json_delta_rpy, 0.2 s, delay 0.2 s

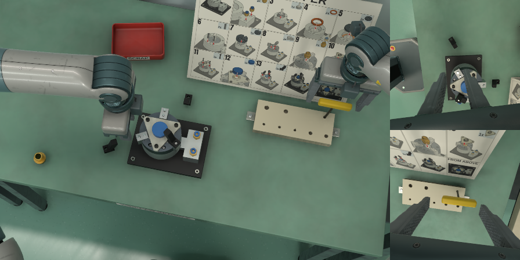R 630 -316 148, 0 0 -100, -7 -100 0, 105. L 489 147 195, 0 0 -100, 100 3 0, 36. Base. Camera 119 -40 1328, 32 3 -95, 13 -99 1

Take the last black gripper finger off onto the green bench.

{"right": {"position": {"x": -0.1, "y": -0.4, "z": -0.1}}, "left": {"position": {"x": 1.3, "y": -32.2, "z": -6.1}, "rotation": {"roll": -0.2, "pitch": 0.1, "yaw": -11.1}}}
